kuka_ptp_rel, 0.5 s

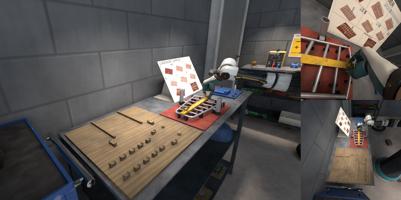R joints 19 68 74 43 -68 38, 437 -724 61, 0 0 -100, 64 -77 0, 11, tips 16 29 124, 15 65 126, 7 44 68, -10 42 60, -21 40 55. Torso joints 282. Base. Camera 585 263 393, 21 -91 -36, -98 -22 -2

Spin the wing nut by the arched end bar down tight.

PTP_REL {A1 0.60, A2 1.03, A3 0.78, A4 0.79, A5 -1.28, A6 0.10}
GRIP(15.6)
SET_thumb({thumb_x -0.2, thumb_y 1.0, thumb_z 0.0})
SET_index({index_x 0.6, index_y -2.1, index_z 0.6})
SET_middle({middle_x 0.1, middle_y -0.1, middle_z 1.4})
SET_ring({ring_x 0.1, ring_y -1.0, ring_z 3.5})
SET_little({little_x -0.5, little_y -1.0, little_z 3.9})
